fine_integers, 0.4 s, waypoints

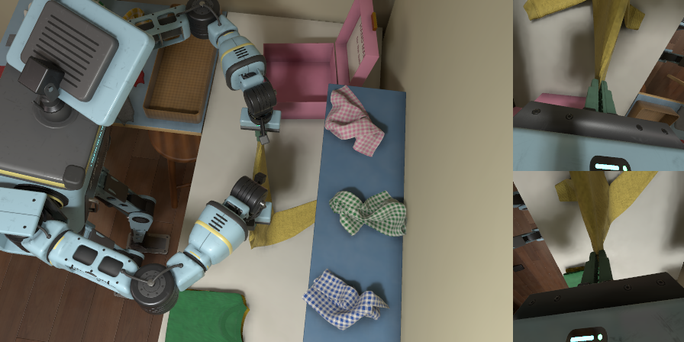R 526 -98 1000, 0 0 -100, 100 3 0, 4. L 519 181 999, 2 1 -100, -100 -2 -2, 4. Base. Camera 623 -610 2399, -7 43 -90, 99 13 -1
52592,-9842,100004,-21848,-22555,-26,404,51933,18054,99926,-22325,21877,-129,357,0,0,0

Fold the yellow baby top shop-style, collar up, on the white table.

50503,-9882,105152,-21487,-22877,-18,104,50401,18094,105061,-22755,21514,-18,14,8,-16,-1
